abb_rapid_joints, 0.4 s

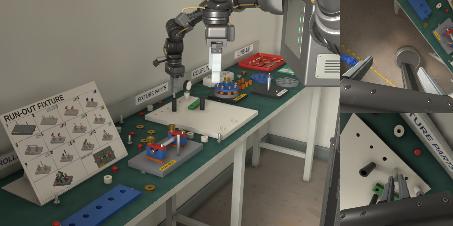R joints 83 53 -125 58 -53 16 -103, 511 -603 75, 0 0 -100, 41 -91 0, 11. L joints 144 47 -124 128 -76 33 164, 400 330 442, 0 0 -100, 0 -100 0, 110. Torso joints 886. Base. Camera 486 1482 781, 2 -93 -37, -100 -2 0
T_ROB_R: MoveAbsJ [83.0,53.3,-124.6,57.6,-52.6,16.4,-103.0], vmax, fine, tool0;
T_ROB_R: g_MoveTo 10.8;
T_ROB_L: MoveAbsJ [144.5,47.2,-123.6,128.3,-75.9,32.9,164.5], vmax, fine, tool0;
T_ROB_L: g_MoveTo 110.0;
Set_torso [886.0];
Set_base [0.0,0.0,0.0];

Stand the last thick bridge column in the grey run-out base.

T_ROB_R: MoveAbsJ [91.1,56.7,-124.3,64.4,-59.5,14.3,-102.8], vmax, fine, tool0;
T_ROB_R: g_MoveTo 0.0;
T_ROB_L: MoveAbsJ [144.6,47.3,-123.6,128.4,-75.9,32.9,164.4], vmax, fine, tool0;
